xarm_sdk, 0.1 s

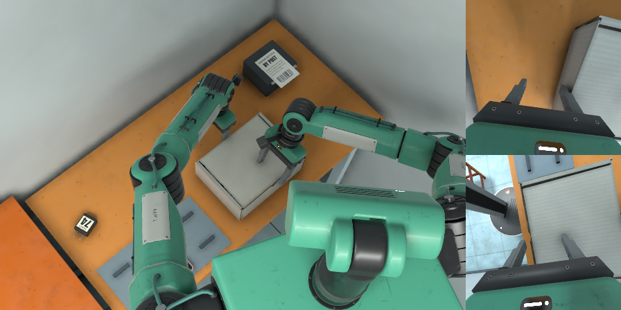R 488 -135 100, -19 33 -93, 93 37 -6, 74. L 668 -38 72, 0 0 -100, -93 -37 0, 70. Base. Camera -76 240 1629, 38 -17 -91, -34 -94 4
right.set_servo_cartesian([487.7, -134.5, 100.2, -176.4, -22.0, 110.1])
right.set_gripper_position(573)
left.set_servo_cartesian([668.0, -37.5, 71.8, 179.8, 0.0, -68.0])
left.set_gripper_position(538)
base.move(0.0, 0.0, 0.0)

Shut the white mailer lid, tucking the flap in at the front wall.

right.set_servo_cartesian([486.3, -135.7, 93.9, -176.1, -21.9, 110.0])
right.set_gripper_position(571)
left.set_servo_cartesian([668.3, -37.6, 71.6, 179.8, 0.0, -68.0])
base.move(0.0, -0.2, 0.0)
